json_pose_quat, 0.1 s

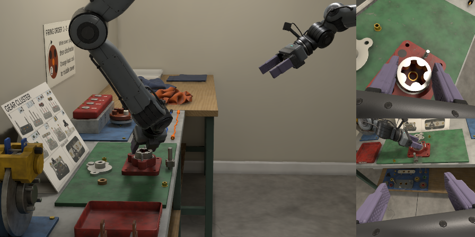R 407 -22 328, -19 81 -55, 98 22 -2, 94. L 330 389 82, 68 30 -67, 40 -92 0, 57. Camera -1254 200 566, 97 5 -23, 5 -100 0
{"right": {"position": [0.407, -0.022, 0.328], "rotation": [0.376, -0.554, -0.684, -0.291], "gripper": 0.094}, "left": {"position": [0.330, 0.389, 0.082], "rotation": [0.083, -0.895, -0.188, -0.395], "gripper": 0.057}}

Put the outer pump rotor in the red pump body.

{"right": {"position": [0.408, -0.022, 0.328]}, "left": {"position": [0.330, 0.388, 0.078], "gripper": 0.047}}
